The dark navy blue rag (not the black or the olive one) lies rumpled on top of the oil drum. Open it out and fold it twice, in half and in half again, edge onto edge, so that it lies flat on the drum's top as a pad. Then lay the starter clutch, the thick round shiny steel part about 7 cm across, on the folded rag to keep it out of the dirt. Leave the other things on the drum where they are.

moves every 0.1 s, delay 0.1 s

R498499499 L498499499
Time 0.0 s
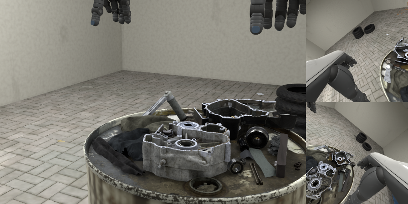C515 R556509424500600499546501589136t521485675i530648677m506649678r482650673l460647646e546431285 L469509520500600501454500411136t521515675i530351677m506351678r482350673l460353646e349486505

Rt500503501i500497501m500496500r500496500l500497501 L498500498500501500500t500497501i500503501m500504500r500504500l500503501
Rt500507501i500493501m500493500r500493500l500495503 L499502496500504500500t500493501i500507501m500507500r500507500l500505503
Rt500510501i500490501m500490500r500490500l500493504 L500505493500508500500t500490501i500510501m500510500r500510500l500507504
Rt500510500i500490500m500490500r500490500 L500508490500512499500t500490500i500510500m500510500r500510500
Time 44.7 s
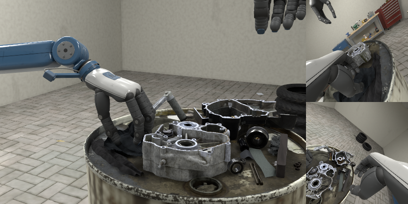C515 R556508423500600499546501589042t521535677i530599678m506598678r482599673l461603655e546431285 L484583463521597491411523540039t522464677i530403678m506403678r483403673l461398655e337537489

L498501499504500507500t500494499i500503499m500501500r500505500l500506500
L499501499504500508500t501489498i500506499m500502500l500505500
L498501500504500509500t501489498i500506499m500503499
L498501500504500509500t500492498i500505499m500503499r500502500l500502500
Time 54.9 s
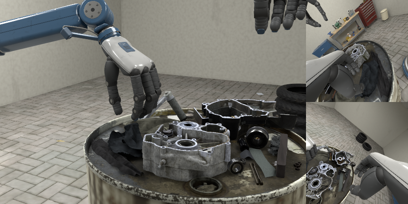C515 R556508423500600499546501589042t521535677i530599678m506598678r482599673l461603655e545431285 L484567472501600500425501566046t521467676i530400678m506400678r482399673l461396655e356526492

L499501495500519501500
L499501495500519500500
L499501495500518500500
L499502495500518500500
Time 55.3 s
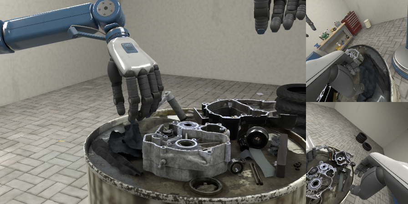C515 R556508423500600499546501589042t521535677i530599678m506598678r482599673l461603655e545431285 L484567470501600500446500584046t521467676i530400678m506400678r482399673l461396655e364523492

L499501495500518501500
L499501495500518501500
L499501496500517501500
L498501497500513500500
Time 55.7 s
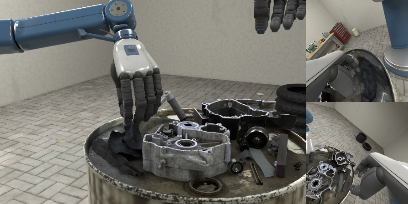C515 R556508423500600499546501589042t521535677i530599678m506598678r482599673l461603655e545431285 L484568469501600500470500596046t521467676i530400678m506400678r482399673l461396655e372522490

L498500498501509500500
hold
L499499499500501501500
hold
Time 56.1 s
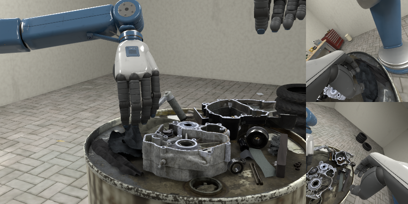C515 R556508423500600499546501589042t521535677i530599678m506598678r482599673l461603655e545431285 L484569468501600500485500599046t521467676i530400678m506400678r482399673l461396655e376521489

L499499499500500500500
hold
L498502499
L498508500
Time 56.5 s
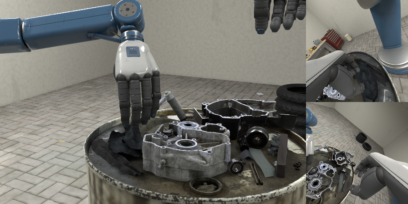C515 R556508423500600499546501589042t521535677i530599678m506598678r482599673l461603655e545431285 L484569468500600500485500599046t521467676i530400678m506400678r482399673l461396655e377521489

L498516500
L499521499e503506496
L499523499
L499520500
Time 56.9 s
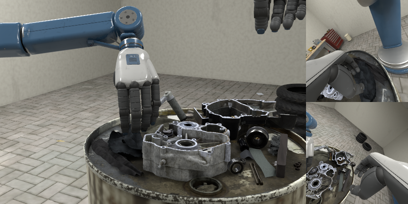C515 R556508423500600499546501589042t521535677i530599678m506598678r482599673l461603655e545431285 L484576468500600500485500599046t521467676i530400678m506400678r482399673l461396655e376524487

L498515500
L498509499
hold
L499500499
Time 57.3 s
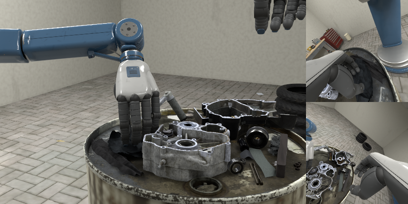C515 R556508423500600499546501589042t521535677i530599678m506598678r482599673l461603655e545431285 L484582468500600500485500599046t521467676i530400678m506400678r482399673l461396655e376526486

hold
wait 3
L498500500
L498502500
L499504499
